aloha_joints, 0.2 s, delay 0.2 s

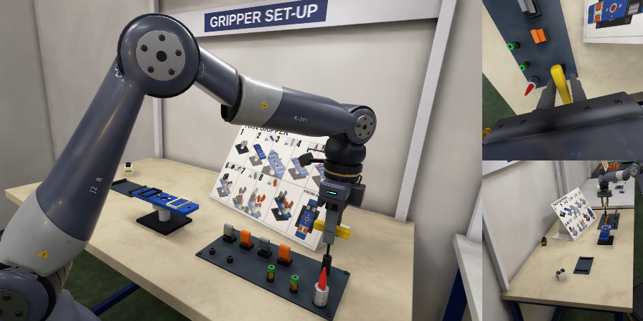R joints 39 38 62 0 81 -128, 471 -328 100, 0 1 -100, 100 -1 0, 28. Torso joints 406. Base. Camera -42 -423 373, 82 51 -26, 54 -84 5
[0.676, 0.659, 1.073, 0.006, 1.414, -2.239, 0.26, 0.406, 0.000, 0.000, 0.000]

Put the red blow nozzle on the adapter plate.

[0.710, 0.586, 1.055, 0.005, 1.506, -2.331, 0.38, 0.406, 0.000, 0.000, 0.000]
